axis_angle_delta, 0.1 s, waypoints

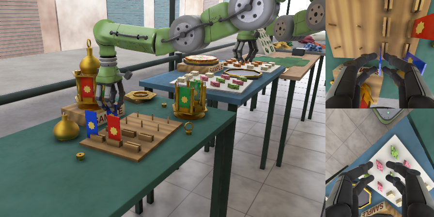R 392 -461 203, 0 0 -100, 61 79 0, 28, tips 19 -22 146, 18 22 146, -18 22 146, -18 -22 146. L 633 232 101, 0 0 -100, -14 99 0, 13, tips 19 15 146, 18 -14 146, -18 -14 147, -18 14 146. Base. Camera -38 878 422, 54 -77 -34, -82 -57 0

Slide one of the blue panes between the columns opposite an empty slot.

right position: 0.0 0.0 0.1; rotation: -0.32 -0.95 0.03 0.4; gripper: 2.9; thumb: -0.1 0.0 0.0; index: 0.0 0.0 0.0; middle: 0.0 0.1 0.0; ring: 0.0 0.0 0.0
left position: 0.0 0.0 0.1; rotation: -0.26 0.07 -0.96 0.7; gripper: 1.5; thumb: 0.0 0.1 0.1; index: 0.0 -0.1 0.0; middle: 0.0 -0.1 0.0; ring: 0.0 0.1 0.0
base: 0.0 0.0 0.0
